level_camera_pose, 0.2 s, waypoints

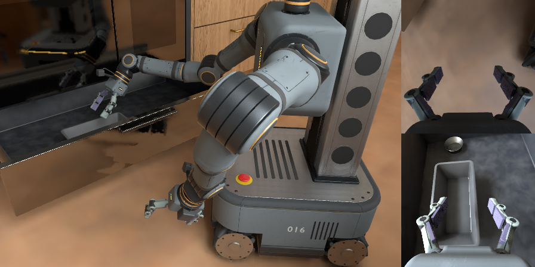R -382 651 1220, -54 70 -46, -59 8 80, 88. L -73 683 687, -43 84 33, 90 38 19, 106. Camera 760, 1 52 85, 100 -2 0
R404663555446570454441508580088 L482671422457584533590538519106

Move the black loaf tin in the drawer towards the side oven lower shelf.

R399675550445570455445510583088 L482671422458584533590538520106
